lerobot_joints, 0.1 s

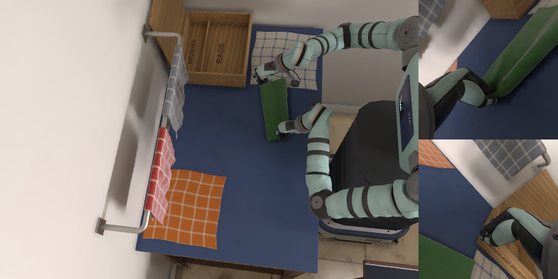R joints 35 36 -22 120 54 -110 78, 519 -193 133, 13 0 -99, 99 -1 13, 0, tips 12 34 104, 18 42 105, 3 40 105. L joints 55 14 -70 101 54 -122 131, 417 -47 14, 0 0 -100, -100 -8 0, 0, tips 12 -30 105, 16 -42 105, 4 -42 105. Torso joints 236. Base. Camera 506 538 1364, 13 -37 -92, -99 -12 -9
{"right_j1.pos": 34.9, "right_j2.pos": 36.4, "right_j3.pos": -21.9, "right_j4.pos": 119.6, "right_j5.pos": 54.2, "right_j6.pos": -109.7, "right_j7.pos": 77.8, "right_grip.pos": 0, "right_thumb_x.pos": 12.2, "right_thumb_y.pos": 34.3, "right_thumb_z.pos": 103.8, "right_index_x.pos": 18.0, "right_index_y.pos": 41.9, "right_index_z.pos": 105.3, "right_middle_x.pos": 3.2, "right_middle_y.pos": 40.5, "right_middle_z.pos": 105.0, "left_j1.pos": 55.4, "left_j2.pos": 14.2, "left_j3.pos": -70.3, "left_j4.pos": 101.2, "left_j5.pos": 53.5, "left_j6.pos": -121.6, "left_j7.pos": 131.3, "left_grip.pos": 0, "left_thumb_x.pos": 12.3, "left_thumb_y.pos": -30.0, "left_thumb_z.pos": 105.1, "left_index_x.pos": 16.3, "left_index_y.pos": -42.4, "left_index_z.pos": 105.4, "left_middle_x.pos": 3.8, "left_middle_y.pos": -41.6, "left_middle_z.pos": 105.3, "t1.pos": 235.5, "forward.pos": 0.0, "left.pos": 0.0, "turn_left.pos": 0.0}

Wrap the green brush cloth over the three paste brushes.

{"right_j1.pos": 35.0, "right_j2.pos": 36.4, "right_j3.pos": -21.9, "right_j4.pos": 119.6, "right_j5.pos": 54.2, "right_j6.pos": -109.7, "right_j7.pos": 77.9, "right_grip.pos": 0, "right_thumb_x.pos": 12.5, "right_thumb_y.pos": 36.9, "right_thumb_z.pos": 103.4, "right_index_x.pos": 17.6, "right_index_y.pos": 39.1, "right_index_z.pos": 104.3, "right_middle_x.pos": 3.4, "right_middle_y.pos": 39.5, "right_middle_z.pos": 103.9, "left_j1.pos": 55.0, "left_j2.pos": 15.1, "left_j3.pos": -70.0, "left_j4.pos": 102.3, "left_j5.pos": 53.9, "left_j6.pos": -122.1, "left_j7.pos": 131.3, "left_grip.pos": 0, "left_thumb_x.pos": 14.3, "left_thumb_y.pos": -50.0, "left_thumb_z.pos": 98.1, "left_index_x.pos": 16.3, "left_index_y.pos": -29.4, "left_index_z.pos": 100.4, "left_middle_x.pos": 3.7, "left_middle_y.pos": -36.6, "left_middle_z.pos": 102.3, "t1.pos": 235.4, "forward.pos": 0.0, "left.pos": 0.0, "turn_left.pos": 0.0}
